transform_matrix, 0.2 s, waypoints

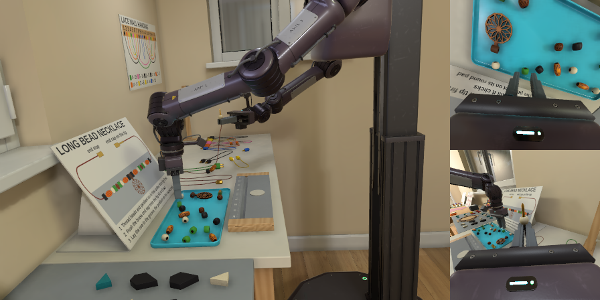R 457 -175 200, 71 71 0, 71 -71 -1, 4. L 568 169 52, 0 0 -100, -25 97 0, 22. Base. Camera 305 1141 417, 11 -96 -24, -99 -9 -8
right matrix: 0.002 0.707 0.707 0.457 -0.006 -0.707 0.707 -0.175 1.000 -0.006 0.003 0.200; gripper: 0.004
left matrix: -0.968 -0.251 0.002 0.568 -0.251 0.968 0.001 0.169 -0.003 0.000 -1.000 0.052; gripper: 0.022
base: 0.000 0.000 0.000

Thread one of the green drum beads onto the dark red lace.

right matrix: 0.001 0.707 0.707 0.457 -0.005 -0.707 0.707 -0.174 1.000 -0.004 0.003 0.200; gripper: 0.000
left matrix: -0.970 -0.243 0.001 0.569 -0.243 0.970 0.002 0.169 -0.002 0.001 -1.000 0.042
